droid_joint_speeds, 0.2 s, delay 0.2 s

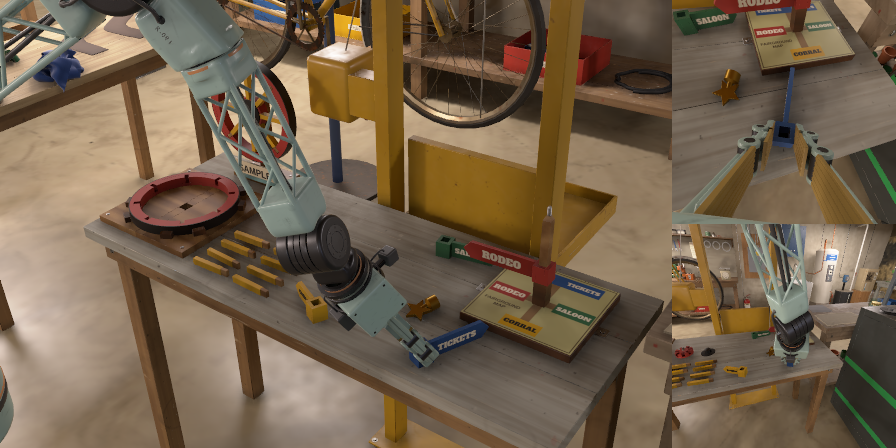R joints 60 52 106 105 21 40, 581 -724 35, 52 -20 -83, -36 -93 0, 31. Torso joints 145. Base. Camera -330 -1364 970, 64 57 -52, 64 -76 -5

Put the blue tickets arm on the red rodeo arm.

[0.00, -0.13, -0.01, -0.25, 0.03, 0.27, 0.89, 0.000, 0.000, 0.000, 0.00]
